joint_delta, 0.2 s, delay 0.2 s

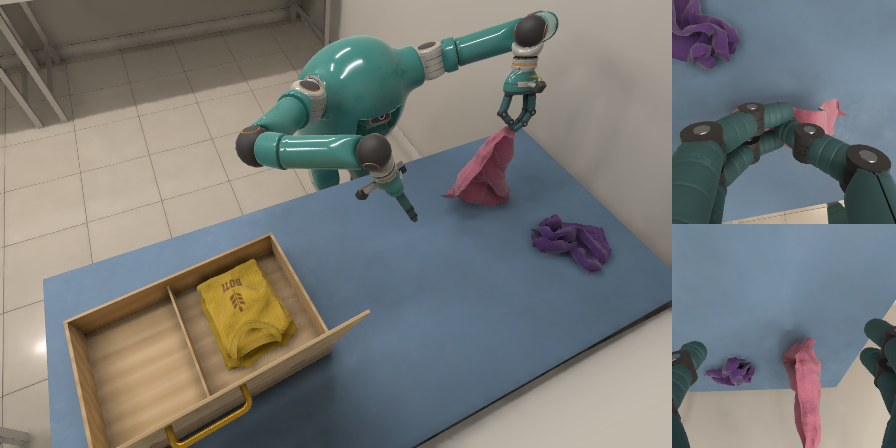R joints 119 81 -65 93 -54 89 48, 510 -189 274, 0 47 -89, -100 3 1, 115, tips 0 -67 146, 12 66 147, -12 66 147. L joints 142 84 -74 111 -73 92 -46, 487 199 342, 41 -11 -91, -31 -95 -3, 0, tips 0 2 141, 12 -2 142, -12 -6 144. Torso joints 385. Base. Camera 946 -669 1030, -48 32 -82, 49 87 5

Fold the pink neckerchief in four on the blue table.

R466528514488535482453503t500499500i500501500m500502500 L533448520451470510540501t500482489i500512493m500518491 B500500500
